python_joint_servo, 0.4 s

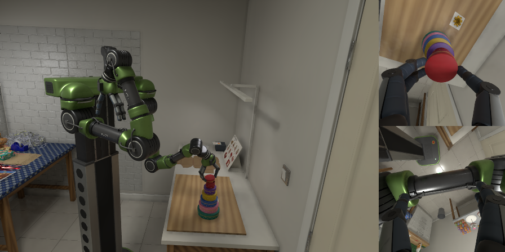R joints -3 77 129 -2 114 2, 272 -206 1519, 0 0 -100, 100 0 0, 126, tips 0 -75 146, 12 74 147, -12 74 147. L joints 3 6 122 -34 -91 -145, 518 321 1072, 9 13 -99, 63 76 15, 55, tips 0 36 145, 12 -36 146, -12 -36 147. Torso joints 727. Base. Camera 1042 -834 1742, -49 83 -27, 85 52 4
right.servo_j([-0.057, 1.335, 2.257, -0.040, 1.994, 0.027])
right.gripper.move(0.126)
right.move_thumb(0.000, -0.075, 0.146)
right.move_index(0.012, 0.074, 0.147)
right.move_middle(-0.012, 0.074, 0.147)
left.servo_j([0.050, 0.108, 2.130, -0.596, -1.581, -2.528])
left.gripper.move(0.055)
left.move_thumb(0.000, 0.036, 0.145)
left.move_index(0.012, -0.036, 0.146)
left.move_middle(-0.012, -0.036, 0.147)
torso.move(0.727)
base.move(0.000, 0.000, 0.000)

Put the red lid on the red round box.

left.servo_j([0.063, 0.094, 2.128, -0.582, -1.557, -2.518])
left.gripper.move(0.040)
left.move_thumb(0.000, 0.028, 0.144)
left.move_index(0.012, -0.028, 0.145)
left.move_middle(-0.012, -0.028, 0.146)
